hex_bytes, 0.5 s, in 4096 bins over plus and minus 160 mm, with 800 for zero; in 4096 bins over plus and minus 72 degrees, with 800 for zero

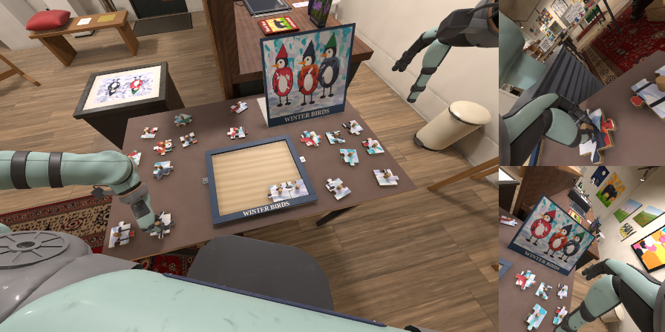R 301 214 311, 0 100 0, 18 0 98, 81, tips 13 -10 103, 18 89 104, 3 90 105. L -293 505 98, 0 100 0, -50 0 87, 5, tips 13 -29 105, 20 -47 105, 5 -46 106. Camera 529, -4 87 50, 100 4 0

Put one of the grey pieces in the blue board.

8008008008008008000008008008008008008008008008006FD7EA613800800800FFF800800800800800800800800800
